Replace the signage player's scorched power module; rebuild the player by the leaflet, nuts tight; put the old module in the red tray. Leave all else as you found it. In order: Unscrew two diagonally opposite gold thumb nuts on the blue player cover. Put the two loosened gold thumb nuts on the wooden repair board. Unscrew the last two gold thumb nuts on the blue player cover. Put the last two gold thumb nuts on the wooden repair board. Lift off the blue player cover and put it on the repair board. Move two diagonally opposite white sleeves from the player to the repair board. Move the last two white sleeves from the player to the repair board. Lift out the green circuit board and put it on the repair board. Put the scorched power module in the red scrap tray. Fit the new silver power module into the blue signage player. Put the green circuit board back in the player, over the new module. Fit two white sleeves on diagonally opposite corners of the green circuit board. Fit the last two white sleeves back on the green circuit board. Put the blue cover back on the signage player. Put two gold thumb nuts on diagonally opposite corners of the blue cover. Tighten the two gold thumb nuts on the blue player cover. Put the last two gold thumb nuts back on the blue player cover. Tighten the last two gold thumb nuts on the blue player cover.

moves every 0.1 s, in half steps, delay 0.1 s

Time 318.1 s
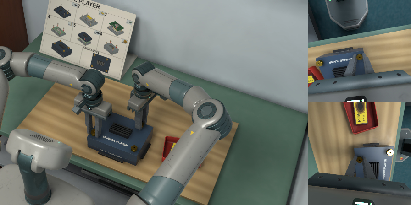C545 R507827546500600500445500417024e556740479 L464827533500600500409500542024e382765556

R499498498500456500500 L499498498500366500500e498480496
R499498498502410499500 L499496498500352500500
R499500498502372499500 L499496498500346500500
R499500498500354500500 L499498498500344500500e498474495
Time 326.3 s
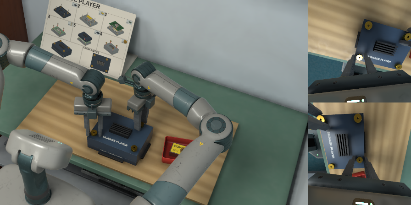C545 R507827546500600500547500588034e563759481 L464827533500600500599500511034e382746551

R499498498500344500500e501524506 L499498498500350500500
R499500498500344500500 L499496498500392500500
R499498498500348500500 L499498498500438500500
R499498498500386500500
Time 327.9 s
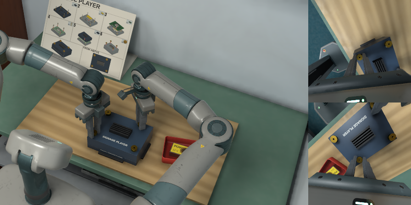C545 R507827546500600500473500596023e563763482 L463827533500600500570500572022e382740549

R499498498500656500500 L500498500500644500500
R499498498500656500500 L502498499500652500500
R499498498500656500500 L502498499500656500500
R498498496500656500500 L502498499500656500500
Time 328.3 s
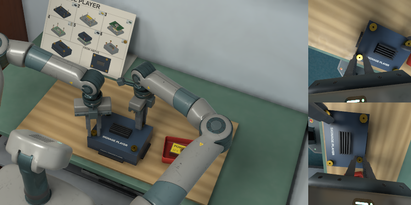C545 R507827546500600500554500584023e563760482 L463827533500600500600500503022e382745551

R498498496500656500500e494476496 L502498499500656500500e501536513
R498498496500656500500 L502498499500656500500
R498498496500656500500 L502498499500658500500
R498498496502658499500 L502498499500658500500
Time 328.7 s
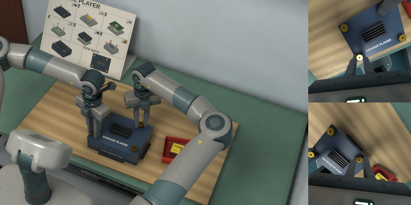C545 R507827546500600500599500515023e562756481 L463827533500600500568500427022e382751553

R498498496502658499500 L502498499500658500500e502534510
R498498496500656500500 L502498499500656500500
R497498497500656500500e487470499 L502498499499656498500
R497498497501656502500 L501498497499656498500
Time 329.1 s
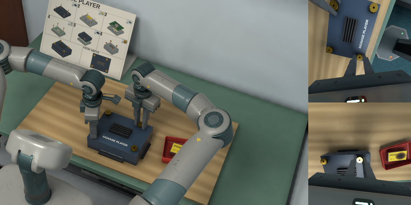C545 R507827546500600500576500435023e561752480 L463827533499600500490500401022e382756554

R497498497501656502500 L501498497499658498500e505532507
R497498497501656502500 L501498497500658500500
R497498497500656500500 L501498497500658500500
R497498497500648500500e479466498 L501498497500656500500e503530507
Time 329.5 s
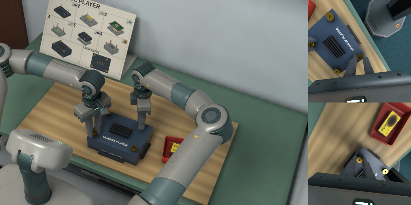C545 R507827546500600500501500400023e559747479 L463827533500600501418500443022e382761555

R497498497500610500500 L501498497498656501500
L501498497498652501500
L501498497498614501500
L501498497500568500500
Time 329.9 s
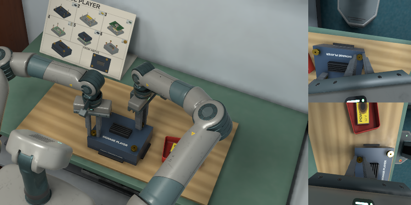C545 R507827546500600500447500415023e557742479 L463827533500600500402500522022e382765556

hold
hold
L501498497500504500500
hold
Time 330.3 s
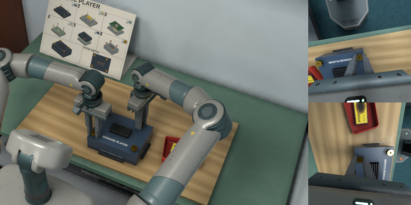C545 R507827546500600500445500416023e557741479 L463827533500600500409500541022e382767556

hold
R497498499500500500511 L501498497500452500512e499486498
R497498499500494500500 L501498497500404500500
R497498499500456500500 L501498497500366500500
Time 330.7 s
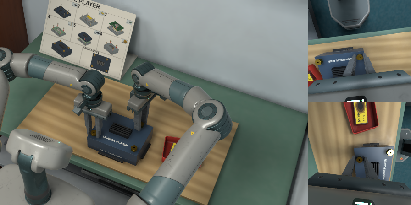C545 R507827546500600500445500417034e557741479 L464827533500600500405500531034e382767556

R499500498500410500500 L499498498500352500500
R499500498500372500500 L499498498500346500500e496474495
R501498497500354500500 L499498498500344500500
R501498497500348500500 L499498498500344500500
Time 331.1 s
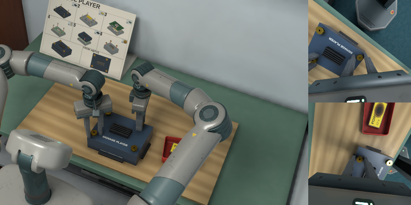C545 R507827546500600500489500401034e558744479 L464827533500600500411500454034e382763556

R501498497500346500500 L499498498500344500500
R499498498500344500500 L499498498500344500500e499474494
R499498498500344500500 L499498498502344499500
R499498498500344500500e507530506 L499498498502344499500
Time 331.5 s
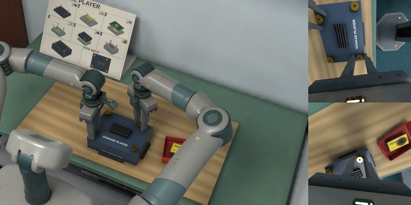C545 R507827546500600500567500426034e560750480 L464827533500600500476500403034e382758555

R499498498500344500500 L499498498502344499500
R499498498500344500500 L499498498500344500500e500470491
R499500498500344500500 L499498498500344500500
R501498497500344500500 L501498497500344500500
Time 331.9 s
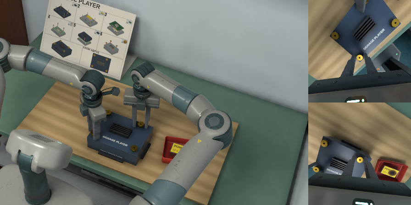C545 R507827546500600500600500501034e562754481 L464827533500600500558500418034e382753553

R501500497500344500500e504526505 L501498497502344499500
R501498497500344500500 L499498498502344499500e501466488
R499498498500344500500 L499498498500342500500
R499498498500344500500 L499498498500342500500
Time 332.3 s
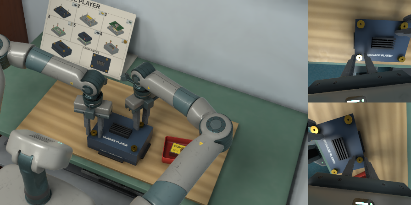C545 R507827546500600500565500576034e563758481 L464827533500600500599500489034e382748552

R499498498500344500500 L499498498500344500500e505462487
R499498498500342500500 L499498498500352500500
R499498498500342500500 L499498498500392500500
R499498498500348500500 L499498498500436500500
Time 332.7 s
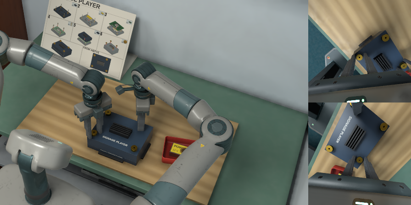C545 R507827546500600500485500599034e563762482 L464827533500600500575500567034e382742549

R501498497499386498500
hold
R499498498
R499498498500490500500
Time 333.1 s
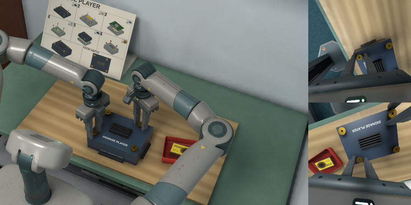C545 R507827546500600500433500574034e564765482 L464827533500600500561500579034e383740549

hold
hold
hold
R499498498500502500479 L499498498500502500479
R499498498500510500500
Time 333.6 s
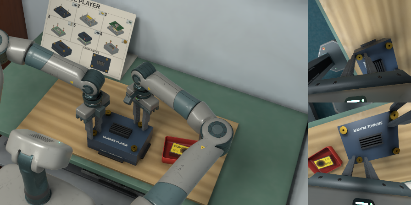C545 R507827546500600500431500572034e564765482 L464827533500600500561500579034e383740549

R499498498500548500500e497490499
R499498498500592500500 L499498498502504499500
R499498498500628500500 L499498498502542499500
R499498498500646500500 L499498498502588499500
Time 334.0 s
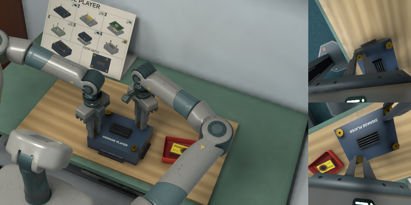C545 R507827546500600500447500585024e563764482 L463827533500600500562500579024e382740549

R499498498500652500500 L499498498500626500500e497534514
R499498498500656500500 L499498498500646500500
R499498498500656500500 L499498498500652500500
R499498498500656500500e495478498 L500498500500656500500e499538513
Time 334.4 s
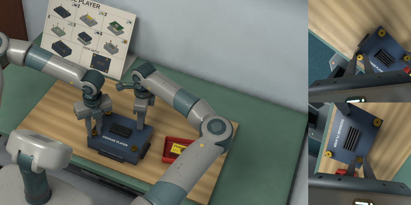C545 R507827546500600500524500597024e563761482 L463827533500600500594500534024e382744550

R499498498500656500500 L500498500500656500500
R499498498500656500500 L502498499500656500500
R499498498500656500500 L502498499500656500500
R499498498500656500500 L502498499500656500500e505536511
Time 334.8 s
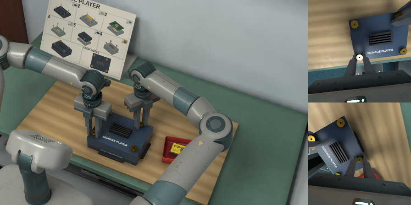C545 R507827546500600500589500545024e562757481 L463827533500600500588500452024e382750552

R498498496500658500500 L502498499500656500500
R498498496500658500500e490470498 L502498499500656500500
R498498496500656500500 L502498499500656500500
R498498496500656500500 L502498499500656500500e501530508
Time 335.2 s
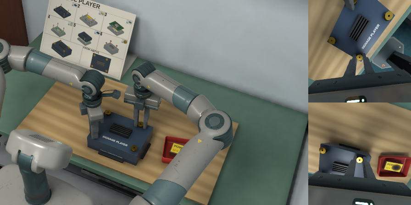C545 R507827546500600500593500462024e562753480 L463827533500600500521500402024e382755554

R498498496500656500500 L502498499500656500500
R498498496500656500500 L501498497500658500500
R497498497500656500500 L501498497500658500500e505532507
R497498497500656500500 L501498497500658500500
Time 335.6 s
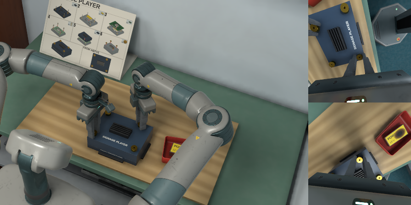C545 R507827546500600500532500405024e560748480 L463827533500600501440500420024e382760555

R497498497500650500500 L501498497500656500500
R497498497500610500500 L501498497500656500500e506526504
L501498497500650500500
L501498497500614500500
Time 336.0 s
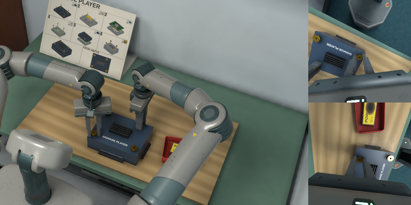C545 R507827546500600500455500411024e558743479 L463827533500600500400500492024e382765556

L501498497501568502500
hold
hold
R497498499500500500500
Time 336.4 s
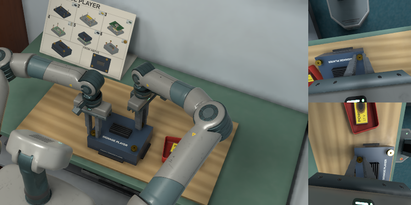C545 R507827546500600500445500416024e558743479 L463827533500600500408500540024e382767556

L501498497500500500500
hold
R499498498500500500500
hold
hold
hold
R499498498500500500500
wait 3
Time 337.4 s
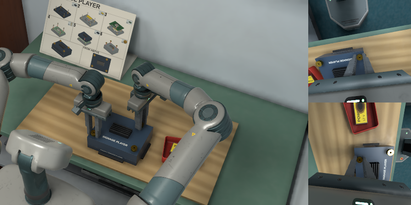C545 R507827546500600500444500417024e558743479 L463827533500600500409500542024e382767556

hold
R499498498500500500510 L501498497500452500511
R499498498500494500500 L501498497500406500500
R499498498500456500500e510528507 L499498498500366500500
R499498498500410500500 L499500498500352500500
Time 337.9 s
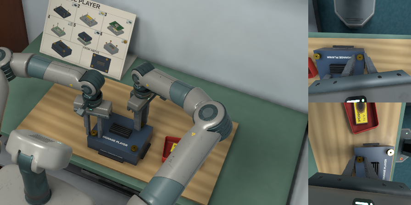C545 R507827546500600500446500416034e557743479 L464827533500600500401500514035e382766556

R499500498500372500500 L499498498500346500500e498472495
R499500498500354500500 L499498498500344500500
R499498498500346500500 L499498498500344500500
R501498497500344500500 L499498498500344500500
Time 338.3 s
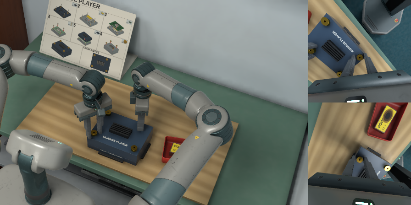C545 R507828546500600500509500400034e560748480 L464827533500600500423500436035e382762555

R499498498500344500500 L499498498500344500500e499472494
R499500498500344500500 L499498498500344500500
R499498498502344499500e506524504 L499498498502344499500
R501498497500344500500 L499498498502344499500
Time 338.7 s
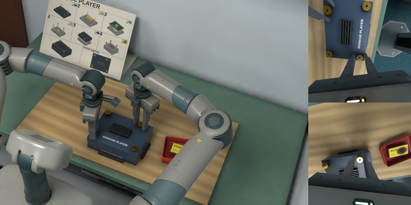C545 R507827546500600500581500441034e561754481 L464827533500600500497500400035e382758554

R501498497500344500500 L501498497502344499500
R501500497500344500500 L499498498500344500500e500470491
R499498498500344500500 L501498497499344498500
R499498498500344500500 L499498498500342500500
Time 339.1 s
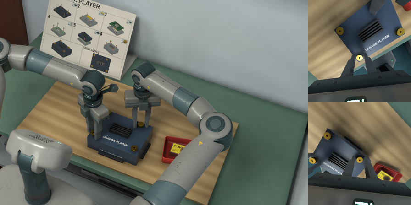C545 R507827546500600500597500523034e562758481 L464828533500600500573500432035e382753553

R499498498500344500500 L499498498502342499500
R499498498500344500500e502522505 L499498498500344500500e503464488
R499498498500344500500 L499498498500344500500
R499498498500344500500 L499498498500344500500
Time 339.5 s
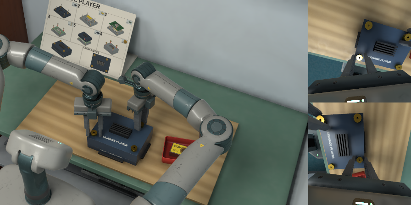C545 R507827546500600500547500588034e563762482 L464828533500600500599500511035e382748551

R499498498500344500500 L499498498500352500500
R501498497500344500500 L499498498500390500500
R499500498500348500500
R499500498500386500500e499510503
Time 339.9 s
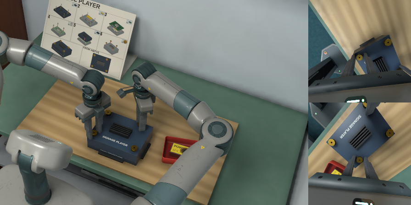C545 R507827546500600500465500594034e564765482 L464828533500600500566500575035e382742549

R499498498500432500500
hold
hold
hold
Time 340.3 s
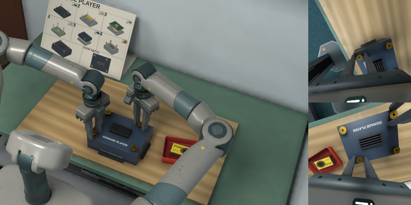C545 R507827546500600500431500573034e564766482 L464827533500600500561500579035e382741549

hold
R499498498500500500479 L499498498500500500479
R499498498500510500500 L499498498500502500500
R499498498500548500500
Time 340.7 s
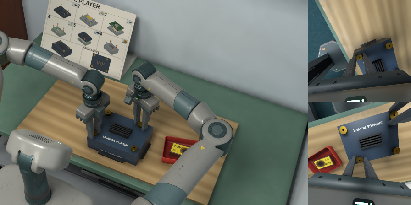C545 R507827546500600500431500572023e564766482 L463827533500600500561500579024e382741549

R499498498500592500500 L500498500502504499500
R499498498500628500500 L500498500502542499500
R499498498500646500500 L499498498500588500500e501520508
R499498498500654500500 L499498498500626500500
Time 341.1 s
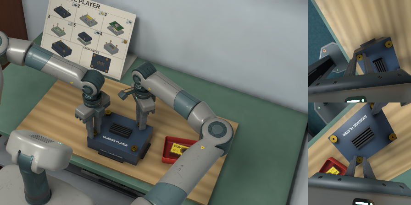C545 R507827546500600500473500596023e564765482 L463827533500600500570500572024e382742549

R499498498500656500500 L501498497500644500500
R498498496500656500500 L499498498500652500500
R498498496500656500500e495478498 L502498499500654500500e500540515
R498498496500656500500 L500498500500656500500
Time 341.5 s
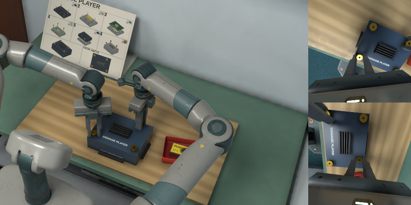C545 R507827546500600500554500584023e563762482 L463827533500600500600500503024e382747551

R498498496500656500500 L500498500500656500500
R498498496500656500500 L500498500500656500500e500534511
R498498496500656500500 L502498499500656500500
R498498496500648500500 L502498499500656500500
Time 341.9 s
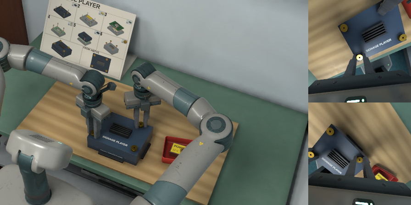C545 R507827546500600500599500515022e563758481 L463828533500600500568500427024e382752553

R498498496500628500500 L502498499500658500500
R498498496500610500500 L502498499500650500500e501530508
R498498496500598500500e493482499 L502498499500632500500
R498498496500596500500 L502498499500614500500
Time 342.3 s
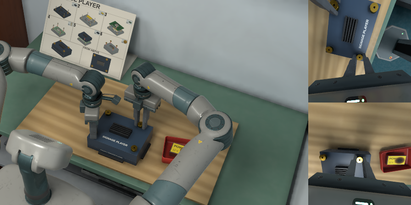C545 R507828546500600500585500448022e562755481 L463828533500600500491500400024e382757554

R498498496500594500500 L502498499500602500500
R497498497500594500500 L501498497500596500500
R497498497501594502500 L501498497500594500500
R497498497501594502500 L501498497500594500500e500518504
